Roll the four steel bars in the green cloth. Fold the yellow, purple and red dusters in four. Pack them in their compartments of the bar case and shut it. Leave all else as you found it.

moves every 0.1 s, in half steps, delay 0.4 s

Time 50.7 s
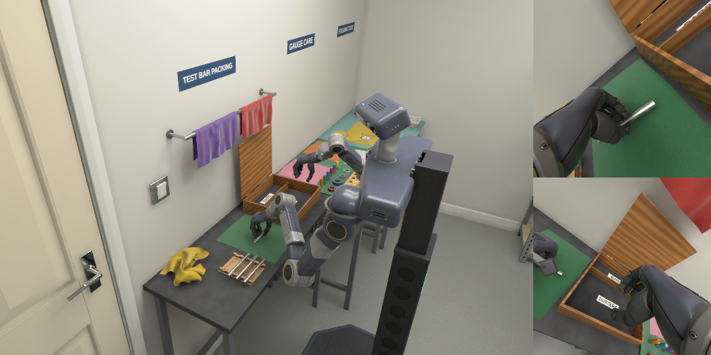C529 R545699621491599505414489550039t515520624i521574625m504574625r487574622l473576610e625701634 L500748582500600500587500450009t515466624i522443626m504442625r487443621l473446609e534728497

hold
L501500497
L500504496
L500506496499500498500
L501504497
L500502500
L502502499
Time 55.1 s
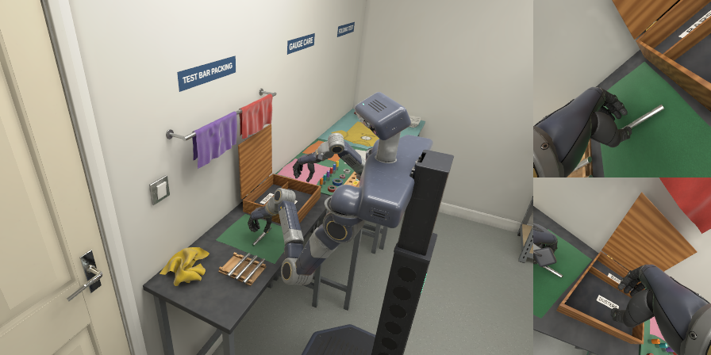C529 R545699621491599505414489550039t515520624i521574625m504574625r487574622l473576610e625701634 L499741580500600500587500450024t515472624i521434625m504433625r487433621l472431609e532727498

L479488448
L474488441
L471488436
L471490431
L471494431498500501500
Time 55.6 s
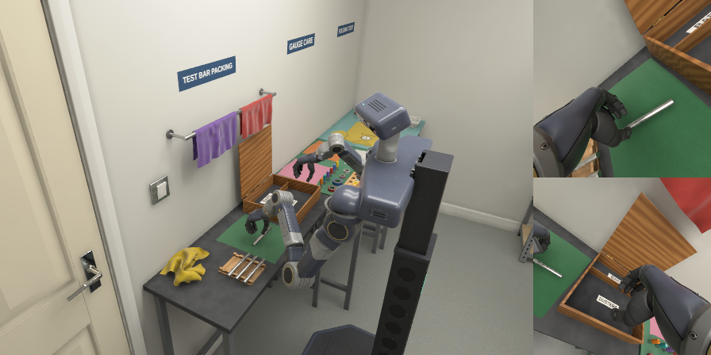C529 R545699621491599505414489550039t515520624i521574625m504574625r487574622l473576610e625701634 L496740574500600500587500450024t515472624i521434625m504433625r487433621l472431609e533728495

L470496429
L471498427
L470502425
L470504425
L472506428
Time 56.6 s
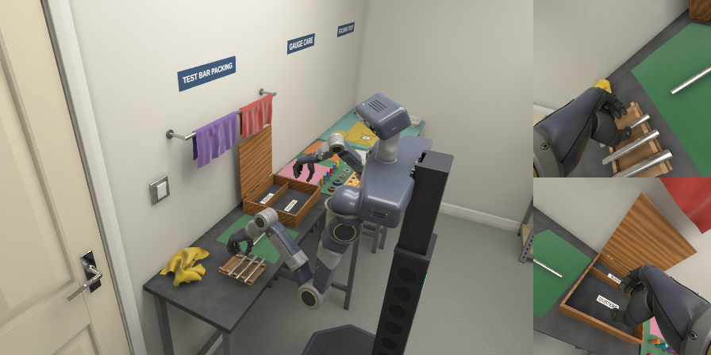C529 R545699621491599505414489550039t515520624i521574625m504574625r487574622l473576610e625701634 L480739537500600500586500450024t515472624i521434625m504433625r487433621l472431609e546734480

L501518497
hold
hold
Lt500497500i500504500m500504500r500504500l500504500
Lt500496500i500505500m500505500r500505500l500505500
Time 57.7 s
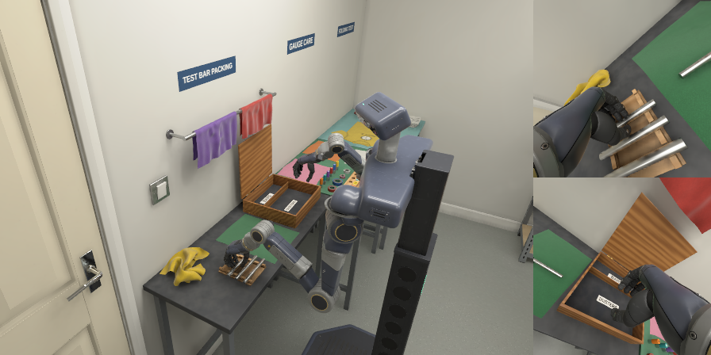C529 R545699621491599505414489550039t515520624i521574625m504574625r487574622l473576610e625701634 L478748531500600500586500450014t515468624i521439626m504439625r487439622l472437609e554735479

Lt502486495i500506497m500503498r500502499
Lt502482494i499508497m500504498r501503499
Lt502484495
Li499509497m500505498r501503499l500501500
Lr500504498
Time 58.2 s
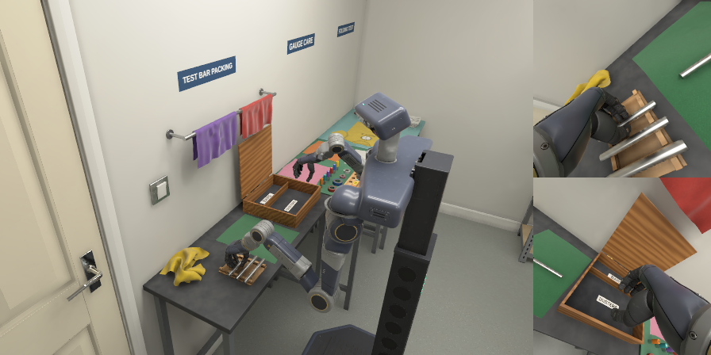C529 R545699621491599505414489550039t515520624i521574625m504574625r487574622l473576610e625701634 L478747532499600500586500450010t515467624i521442625m504441625r487443622l472444609e554735479

Lt501485495
Lr500503499
L501498497
L501484497500498500500
L502468499
L505458509502498499500
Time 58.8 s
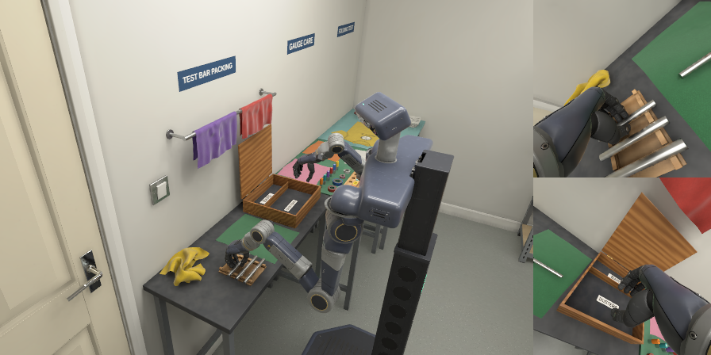C529 R545699621491599505414489550039t515520624i521574625m504574625r487574622l473576610e625701634 L478747532500600500586500450009t515466624i520442625m503442625r487443622l472445609e554735479

L512458521e461492500
L528468544
L539478563
L543488570
L541496566
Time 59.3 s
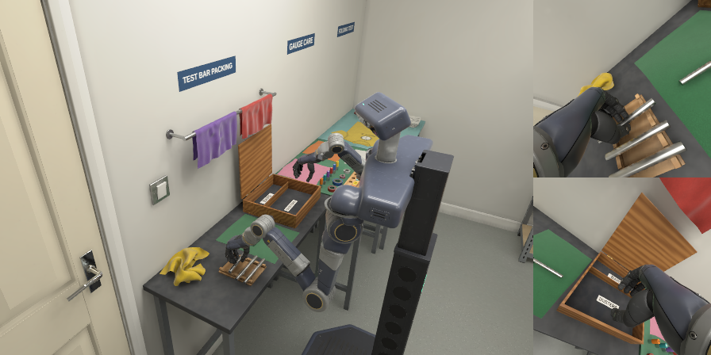C529 R545698621491599505414489550039t515520624i521574625m504574625r487574622l473576610e625701634 L478741533500600500587500451009t515466624i520442625m503442625r487444622l472445609e550735479

L540500565
L542502563
L543504565
L542506563
L541508562
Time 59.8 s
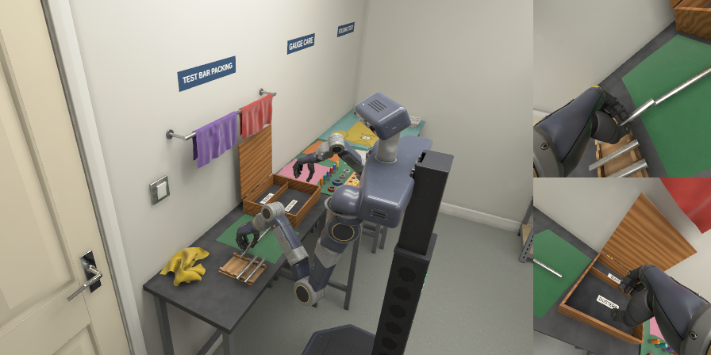C529 R545699621491599505414489550039t515520624i521574625m504574625r487574622l473576610e625701634 L488738550500600500587500451009t515466624i520442625m503442625r487444622l472445609e543733482

L537510559
L534516554
L529522546
L523524535t500485495m501503499r501503499
L517518525
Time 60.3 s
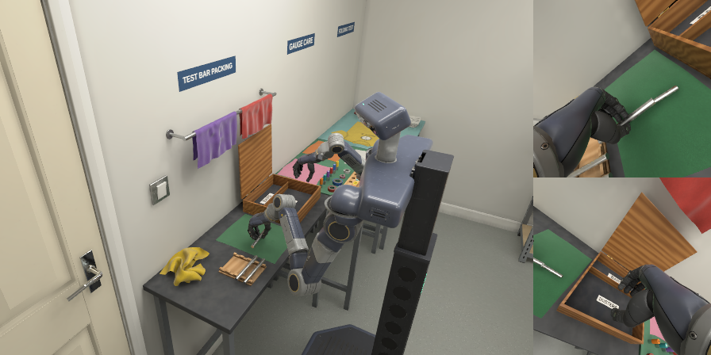C529 R545699621491599505414489550039t515520624i521574625m504574625r487574622l473576610e625701634 L499740568500600500587500451009t515466624i520442625m503442625r487444622l472445609e538731489

L510510513
hold
Lt500484495i500510497m500505498r500501500l500501500
Lt502493498
Lt502494498i500506498m500502499l500502500
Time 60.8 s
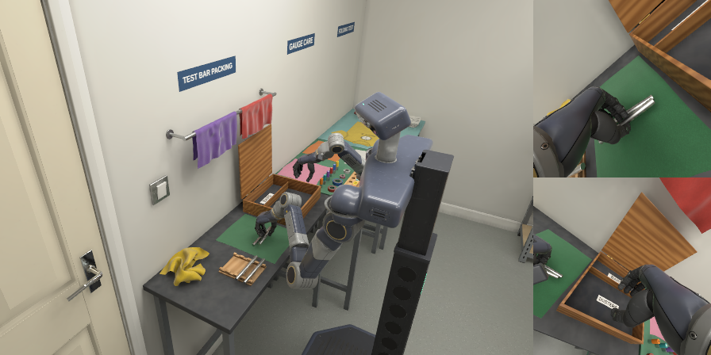C529 R545699621491599505414489550039t515520624i521574625m504574625r487574622l473576610e625701634 L505746579500600500587500451009t515465624i520441625m504442625r488445621l472445609e537729495

Lt501504503i500501501m500502501r499503500
L501500497
Lt500502502i500503501m500502501
L500496496t500503501i500498500m500497501r500495500l500495500
L496492486i500497500
L490486476t500505500i500495499m500495500r500493500l500494500
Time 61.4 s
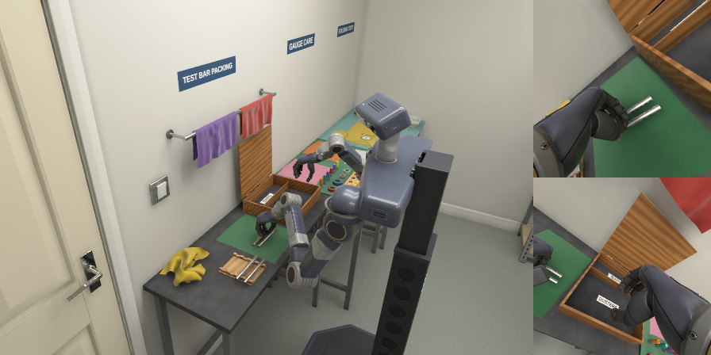C529 R545699621491599505414489550039t515520624i521574625m504574625r487574622l473576610e625701634 L505746579500600500587500451000t515456622i521446625m504446624r488447621l472447609e537729495

L487480466
L484478456t500505500i500495500m500495500r500495500l500495500
L481478448
L479478445t500505500i500495500m500495500r500495500l500495500
L479482440
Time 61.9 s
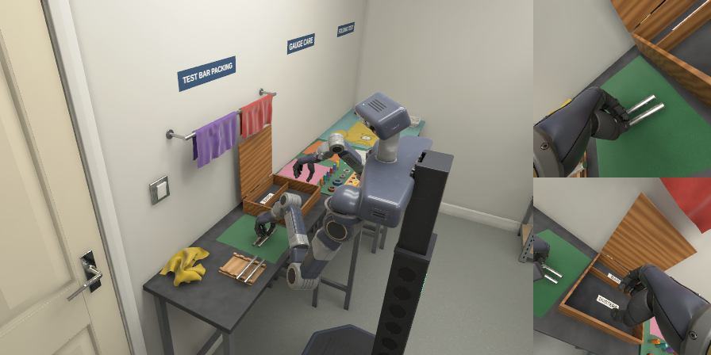C529 R545699621491599505414489550039t515520624i521574625m504574625r487574622l473576610e625701634 L504744577500600500587500451003t515462624i521444625m504444625r487444621l473442609e537730494

L478486439t501505500i500495500m500495500r500495500l500495500
L477490437500502500500
L478494434t500503500l500497500
L476496431
L475500426t500501500
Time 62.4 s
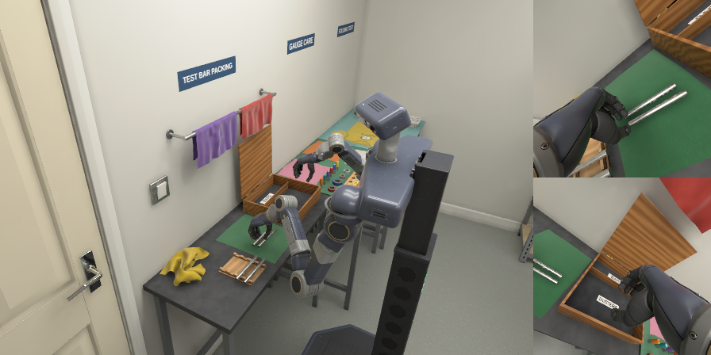C529 R545699621491599505414489550039t515520624i521574625m504574625r487574622l473576610e625701634 L499739563500600500587500451016t514469624i521438625m504438625r487437621l473435609e541732488

L474502420
L474504420
L474508427
L477514441498500501500
L484530461
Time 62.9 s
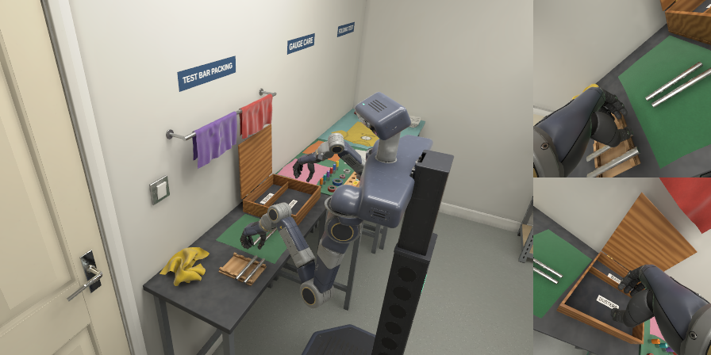C529 R545699621491599505414489550039t515520624i521574625m504574625r487574622l473576610e625701634 L493737545500600501586500450023t515472624i521434625m504434625r487433621l473431609e550734481

L491542477
L497542490
L500532496
L501516497
hold
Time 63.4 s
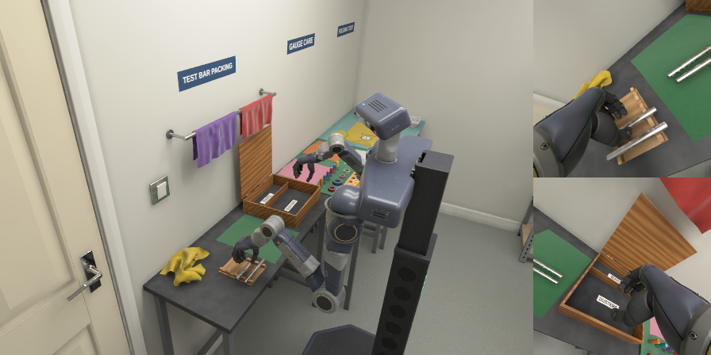C529 R545699621491599505414489550039t515520624i521574625m504574625r487574622l473576610e625701634 L486741528500600500586500450023t515473624i521434625m504434625r487433621l473431609e560736478

L502500499
hold
hold
Lt500500501i500501500m500502500r500501500l500502500
Lt500496500i500504500m500505500r500504500l500505500
Lt500495500m500505500l500505500
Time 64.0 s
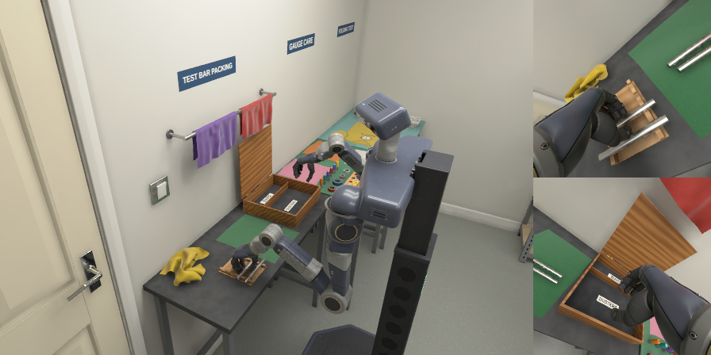C529 R545699621491599505414489550039t515520624i521574625m504574625r487574622l473576610e625701634 L486748527500600500586500450023t515472624i521434625m504434625r487433621l473431609e565736478

Lt500495500i500504500m500505500r500504500l500505500
Lt500496500i500504500m500505500r500504500l500505500
Lt500496500i500504500m500505500r500504500l500505500
Lt500499500i500505500m500500499r500504500l500505500
Lt500497499i500501500m500502499r500506500l500504500
Lt501490497i500503498m500504498r501504500l500503500
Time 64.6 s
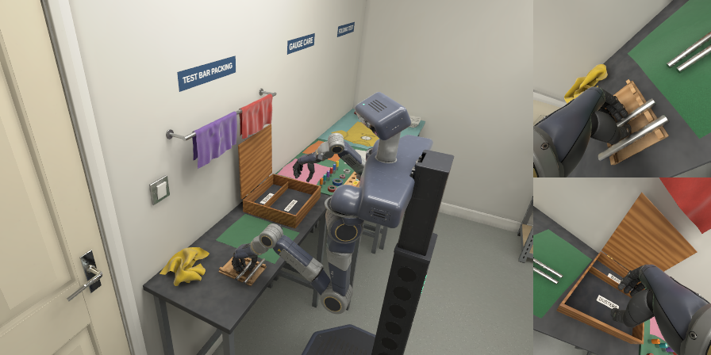C529 R545699621491599505414489550039t515520624i521574625m504574625r487574622l473576610e625701634 L486748527500600500586500450013t515467624i521439625m504440626r487438621l473437609e565736478

Lt501484494i500506497m500506498r501502499
Lt502482494i499508497r501503499
Lt501483494
hold
hold
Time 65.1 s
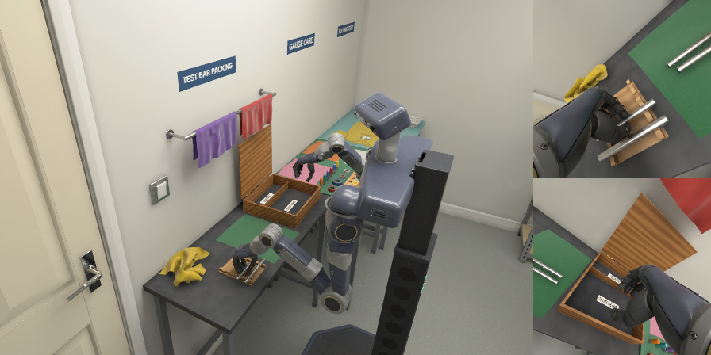C529 R545699621491599505414489550039t515520624i521574625m504574625r487574622l473576610e625701634 L486748527500600500586500450009t515465624i521441625m504442625r488442622l473444609e565736478

L502484499i500508497
L500470500
L500464500
L504464502500498500500
L514468520
L525474539
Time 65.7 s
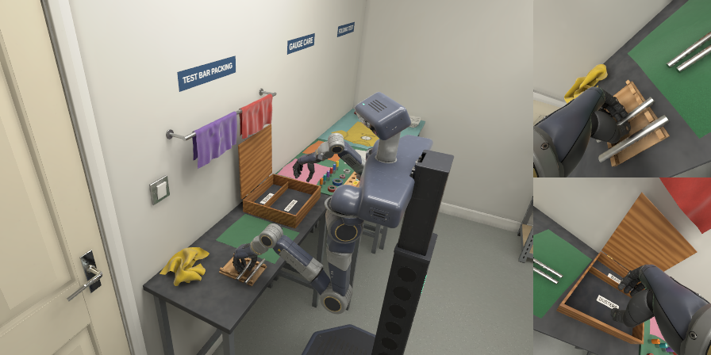C529 R545699621491599505414489550039t515520624i521574625m504574625r487574622l473576610e625701634 L486747527500600500586500450008t516464624i520441625m504442625r488443622l473444609e564736478

L531482549
L532490555
L531496553
L529500550502500499500
L529502550
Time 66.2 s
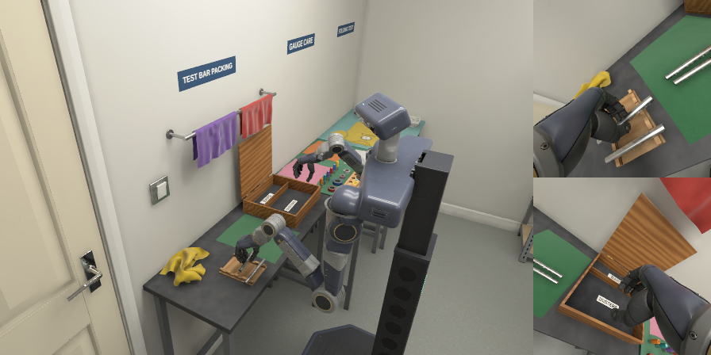C529 R545698621491599505414489550039t515520624i521574625m504574625r487574622l473576610e625701634 L488739531500600500587500450008t516464624i521440625m504442625r488443622l473444609e557735479

L529502550t499485495i500509497r500503499e472496507
L528502551
L527504549
L528504551
L529506550
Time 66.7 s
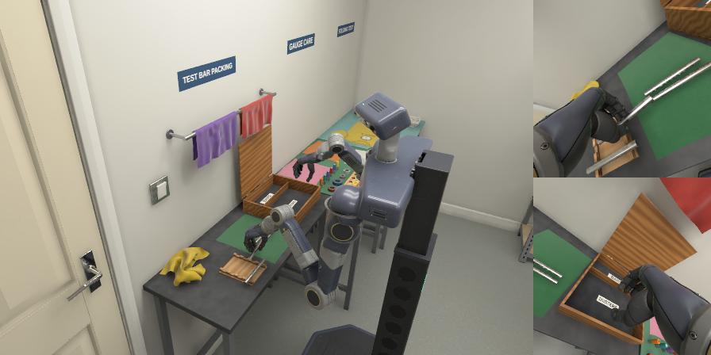C529 R545699621491599505414489550039t515520624i521574625m504574625r487574622l473576610e625701634 L496739546500600500587500451008t516464624i521440625m504442625r488443622l473444609e552735481

L528506548
L528508548
L532514551
L532518551
L523522535
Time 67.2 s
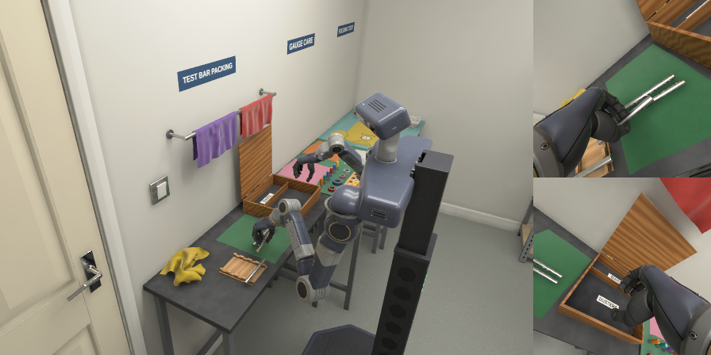C529 R545699621491599505414489550039t515520624i521574625m504574625r487574622l473576610e625701634 L504740561500600500587500451008t516464624i521441625m504442625r487444622l473444609e544733485

L513526518
L506528506
L502526499r500504498
L501514497
hold
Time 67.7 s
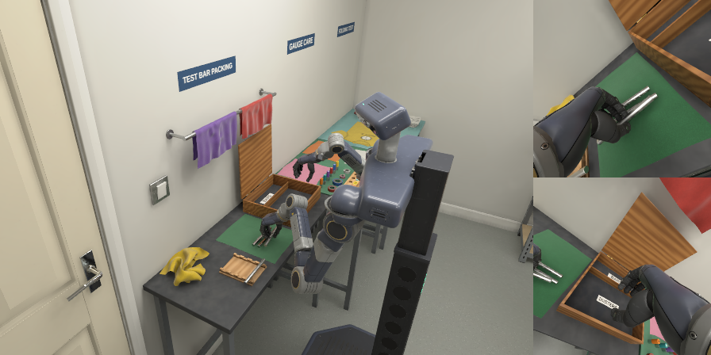C529 R545699621491599505414489550039t515520624i521574625m504574625r487574622l473576610e625701634 L511745574500600500587500451008t516464624i521441625m504442625r487444622l473444609e541731492

L501502497
hold
hold
hold
hold
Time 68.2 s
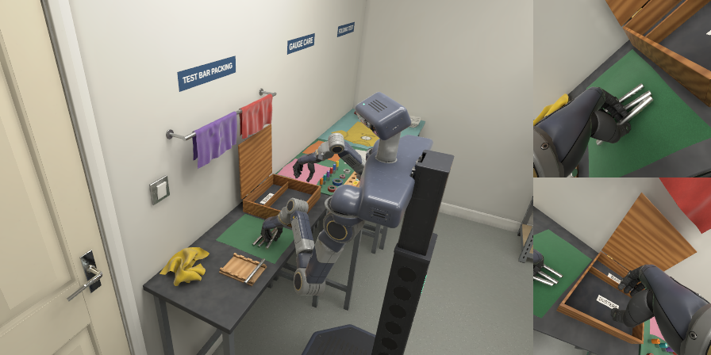C529 R545698621490599505414489550039t515520624i521574625m504574625r487574622l473576610e625701634 L512750575500600500587500451008t516465624i521441625m504443625r487445621l473444609e542732491

L501506497t498488496i500507498m500502499r501501499
L501508495499502498500t499496499i500502500m500501500r500501500
L501508495t500501500i500499500m500499500r500499500l500499500
Lt500502500i500498500m500497500r500498500l500497500
Lt500502499i500497499m500496500r500497500l500497500
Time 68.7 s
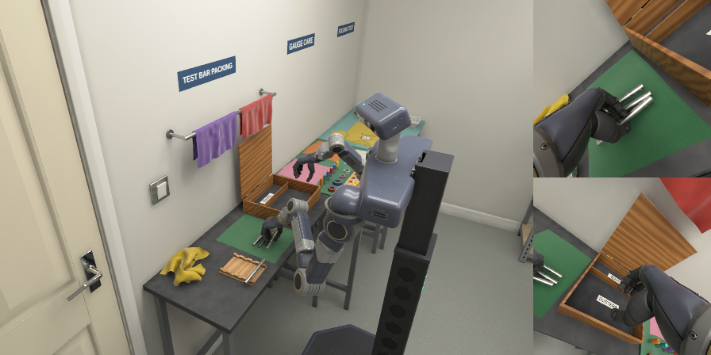C529 R545699621491599505414489550039t515520624i521574625m504574625r487574622l473576610e625701634 L512750575500600501587501451008t516465624i521441625m504443625r487445621l473444609e543732490

Li500497500
Lm500496502l500499500
Lm500496502
Lm500495502
Li500498500m500495502
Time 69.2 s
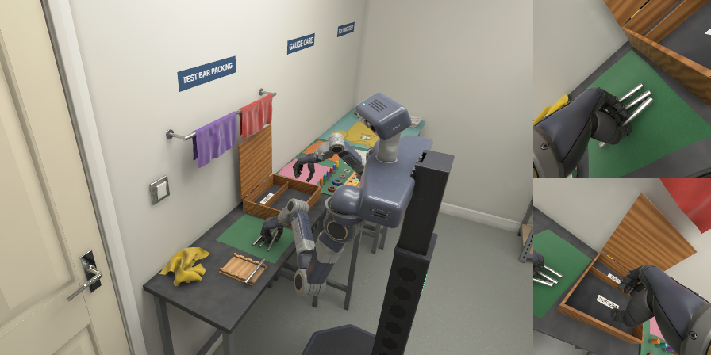C529 R545699621491599505414489550039t515520624i521574625m504574625r487574622l473576610e625701634 L512750575499600501586501450012t516468624i521439625m504443623r487442621l473442609e543732490

hold
Li500498500m500495502r500499500l500499500
L501502497
L501494497t500503501i500496501m500490503r500493500l500494500
L501484497t499503501i500498501m500490502l500492500
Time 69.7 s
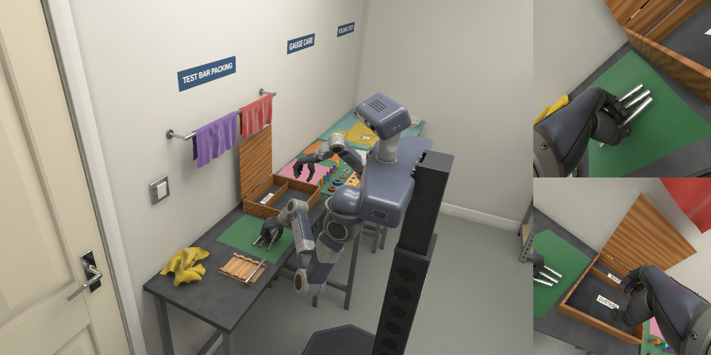C529 R545699621491599505414489550039t515520624i521574625m504574625r487574622l473576610e625701634 L512750575499600501586501450014t516469624i521437625m504441624r487442621l473441609e543732490

L500472496t499504500i500499500m500491501r500494500l500492500
L497462490t499502500m500499499
L496460486m500503499
L496474489m500504499
hold
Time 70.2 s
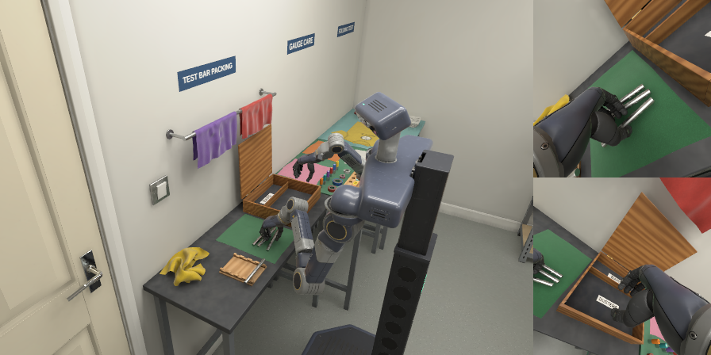C529 R545699621491599505414489550039t515520624i521574625m504574625r487574622l473576610e625701634 L512748575500600500587500450024t516471624i521434626m504431627r487435621l473434609e542732491

hold
L501500497m500501500
hold
hold
hold
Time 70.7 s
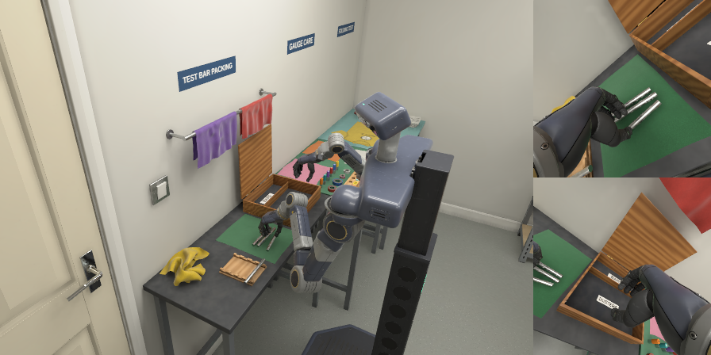C529 R545698621491599505414489550039t515520624i521574625m504574625r487574622l473576610e625701634 L511742573500600500586500450024t515473624i521434625m504433625r487433621l473431609e540731493

L497496483
L492490470
L487488454
L484486445t500499500m500501500l499501500
L480486435499500503500
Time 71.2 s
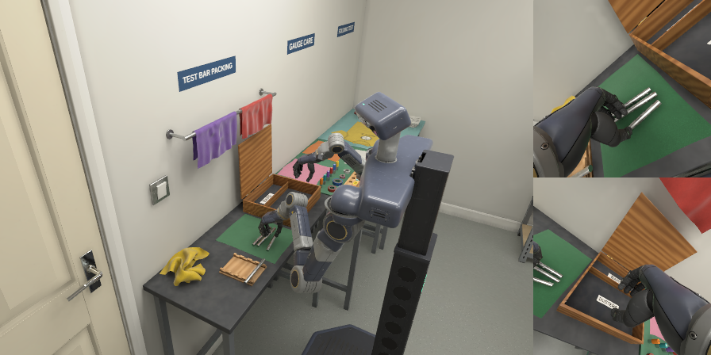C529 R545699621491599505414489550039t515520624i521574625m504574625r487574622l473576610e625701634 L511742573500600500586500450024t515473624i521434625m504434625r487433621l473431609e540731493

L480488431r500501500l500501500
L478490427i500501500
L476494428
L474498425
L475500422
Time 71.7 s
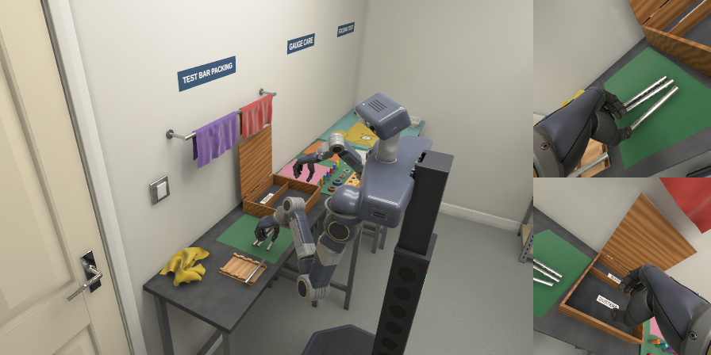C529 R545699621491599505414489550039t515520624i521574625m504574625r487574622l473576610e625701634 L507738559500600500586500450022t515472624i521434625m504435625r487433621l472432609e546733486

L476502419
L474504420
L475506429
L476512440
L484528456
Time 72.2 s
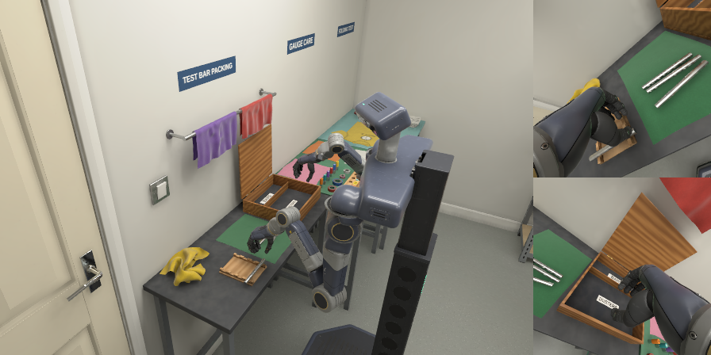C529 R545699621491599505414489550039t515520624i521574625m504574625r487574622l473576610e625701634 L500737539500600500586500450022t515472624i521435625m504435625r487434621l473432609e559735479

L489542474
L496542489
L500534496
L501518497
L502506499
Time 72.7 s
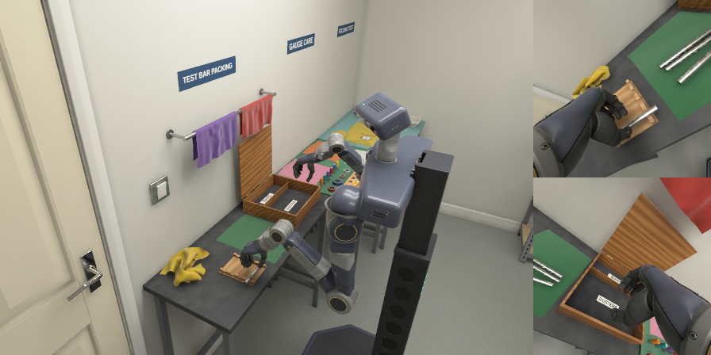C529 R545699621491599505414489550039t515520624i521574625m504574625r487574622l473576610e625701634 L494742523500600500586500450022t515472624i521435625m504435625r487434621l473432609e570735478

hold
hold
Lt500496500i500503500m500505500r500503501l500504500
Lt500495500i500504500r500504501l500505500
Lt500495500i500504500m500506500r500505500l500505500
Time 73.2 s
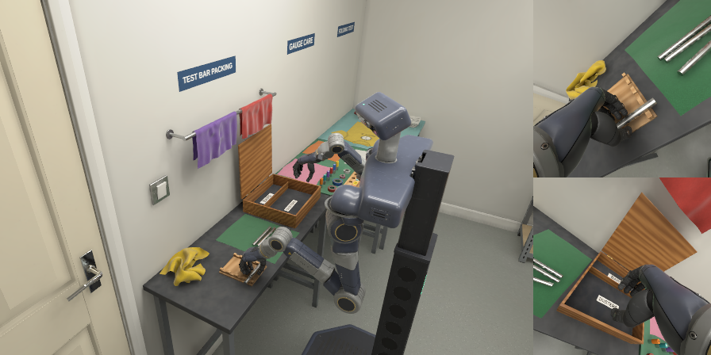C529 R545699621491599505414489550039t515520624i521574625m504574625r487574622l473576610e625701634 L494748522500600500586500450022t515472624i521435625m504435625r487434621l473432609e576735478

Lt500495500i500504500m500506500r500506500l500505500
Lt500501500i500504500m500506500r500506500l500505500
Lt500501500i500504500m500500499r500506500l500505500
Li500505500r501506500l500505500
Li500503500r501501499l500505500
Lt500491498i500502499m500504500r501502499
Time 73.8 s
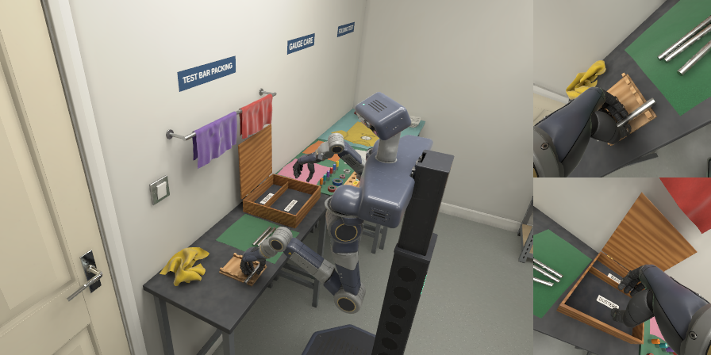C529 R545699621491599505414489550039t515520624i521574625m504574625r487574622l473576610e625701634 L494748522500600500586500450012t515467625i521440625m504441626r487440622l473438609e576735478

Lt501484495i499505497m500506499r500503499
Lt502480493i499507496m500507498r500502499
Li499509497r500503499
Lr500503499
Lt500484495i500510497
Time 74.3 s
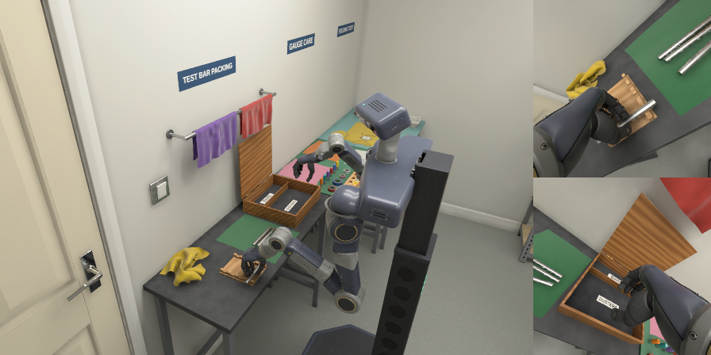C529 R545699621491599505414489550039t515520624i521574625m504574625r487574622l473576610e625701634 L494748522500600500586500450011t515469625i521443626m504442625r488444622l473446609e576735478

hold
hold
L499484498
L499470498
L502464499
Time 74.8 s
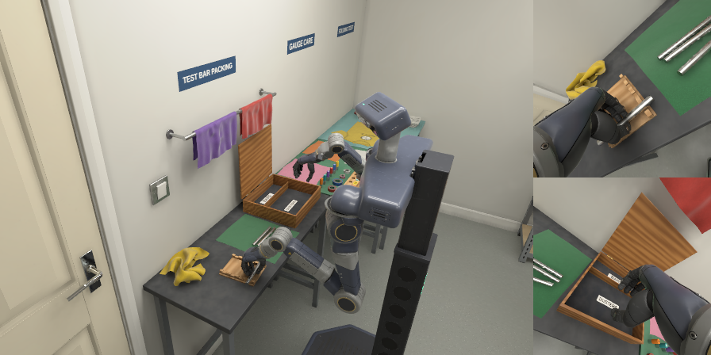C529 R545699621491599505414489550039t515520624i521574625m504574625r487574622l473576610e625701634 L494748522500600500586500450008t516466624i521442626m504444625r487445622l473446609e576735478

L505464504
L514468520502498499500
L524474537
L531484549
L532490555
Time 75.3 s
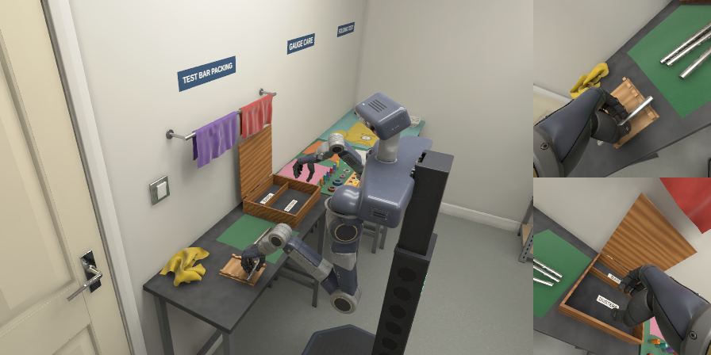C529 R545699621491599505414489550039t515520624i521574625m504574625r487574622l473576610e625701634 L493744522499600500586500450008t516466624i521442626m504444625r487446622l473447609e572735478

L533496552
L531500549
L531502549
L529502550
L529502550
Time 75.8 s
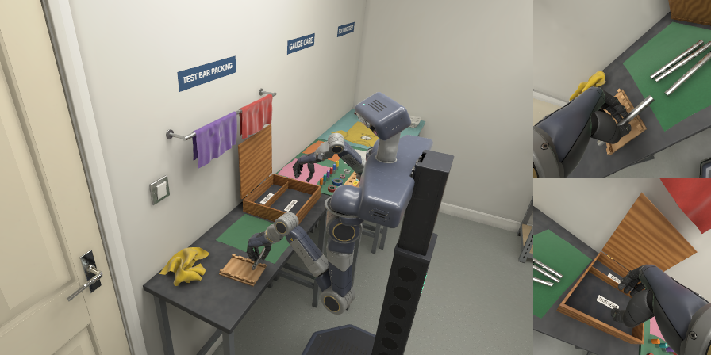C529 R545699621491599505414489550039t515520624i521574625m504574625r487574622l473576610e625701634 L499738533500600500587500451008t516466624i521442626m504444625r487446622l473447609e565736477

L531504549t499484494i499510496m501506497e461498509
L530506547e460496512
L527506547
L528506548
L530508547
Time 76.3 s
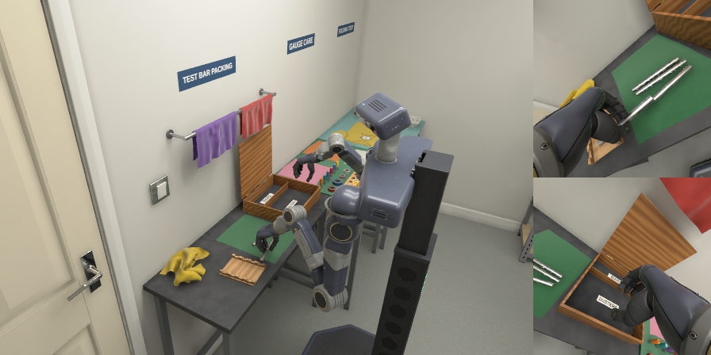C529 R545699621491599505414489550039t515520624i521574625m504574625r487574622l473576610e625701634 L507739547500600500587500451008t516466624i521442626m504444625r487446622l473447609e559735479

L531512549
L529518550
L522522538
L514524524
L506526510
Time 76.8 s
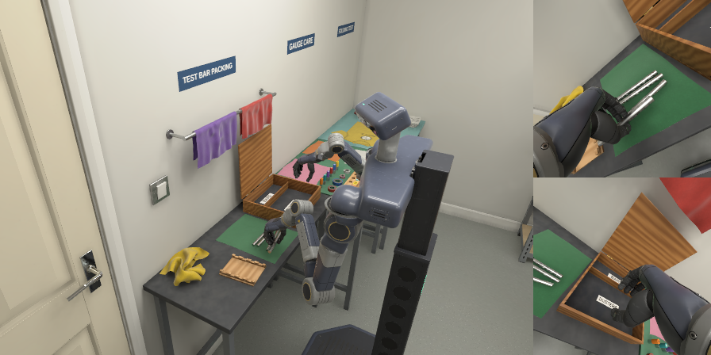C529 R545699621491599505414489550039t515520624i521574625m504574625r487574622l473576610e625701634 L516742562500600500587500451008t516466624i521443625m505444625r487446622l473447609e547734485

L501524502
L499514498
Lt498484495
hold
hold
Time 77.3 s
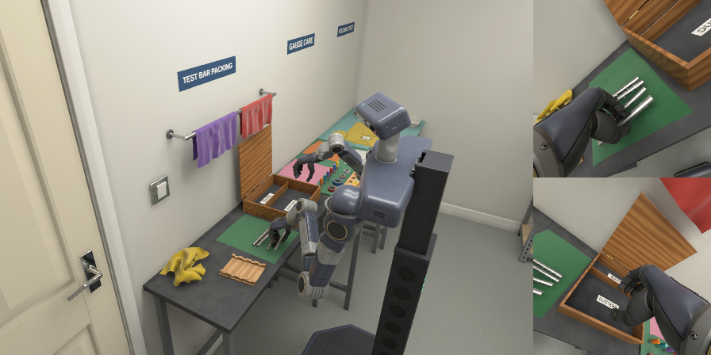C529 R545699621491599505414489550039t515520624i521574625m504574625r487574622l473576610e625701634 L520748570500600500587500451008t516466624i521443625m505444625r487446622l473447609e546733487

L499498498500502500500
L496500498499502498500
L493500500
L492498502500500500500
L492498502
